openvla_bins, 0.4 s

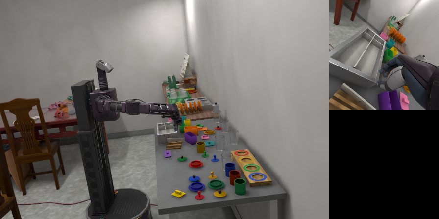R 80 133 2031, 12 94 32, 17 -34 93, 16, tips 12 25 104, 20 54 105, 5 54 105, -8 34 55, -18 32 50. Base. Camera 752, -11 -96 -25

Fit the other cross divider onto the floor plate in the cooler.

141 156 102 130 138 131 53 128 128 128 128 128 128 128 128 128 128 128 128 128 128 128 128 128 128
